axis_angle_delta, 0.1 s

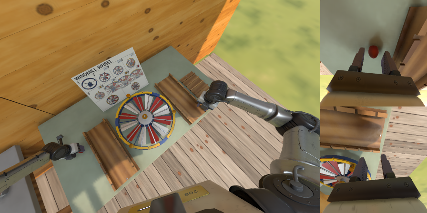R 384 -321 193, 0 0 -100, -76 -66 -1, 37. L 343 501 30, -1 0 -100, 25 -97 0, 45. Base. Head -15 69. Camera 214 -14 803, 35 -9 -93, -26 -97 0

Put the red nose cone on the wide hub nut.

right position: 0.0 0.0 0.0
left position: -0.1 0.0 -1.9
base: 0.0 0.0 0.0
